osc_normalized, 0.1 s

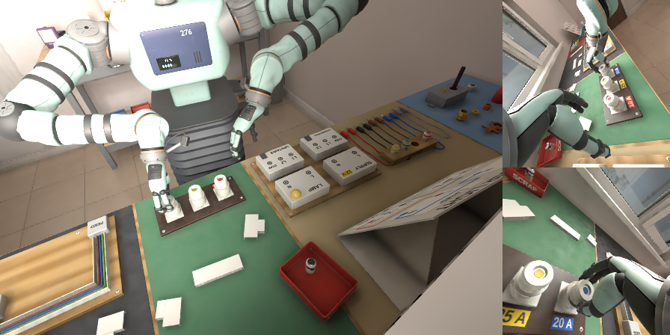R 449 -122 61, 0 1 -100, 97 -25 0, 29, tips 1 19 103, 21 59 106, 3 63 106. L 411 112 151, 0 0 -100, -61 79 -1, 70, tips 13 2 105, 18 -81 105, 3 -80 106. Base. Camera 946 20 584, -71 13 -69, 27 96 -9

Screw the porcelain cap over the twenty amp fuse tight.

[0.000, -0.002, 0.000, 0.000, 0.000, 0.000, 0.22, 0.000, 0.000, 0.000, 0.000, 0.007, 0.002, 0.000, 0.010, 0.000, 0.000, -0.003, 0.000, 0.000, 0.000, 0.000, -0.73, 0.000, 0.000, 0.000, 0.000, 0.000, 0.000, 0.000, 0.000, 0.000, 0.000, 0.000, 0.000]
